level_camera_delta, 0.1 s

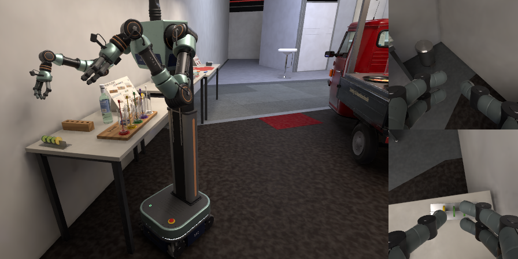R -893 316 1327, -13 91 -40, -95 0 32, 15, tips 0 -16 145, 12 16 147, -12 15 146. L -377 132 821, -64 64 -43, -56 0 83, 16, tips 0 17 145, 12 -16 147, -12 -16 147. Base. Camera 1430, -1 38 93, 100 2 0

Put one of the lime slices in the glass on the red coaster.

R501551502500499500501t500500500i500500500m500500500 L500500500500500500499t500499500i500500500m500501500 B500500500
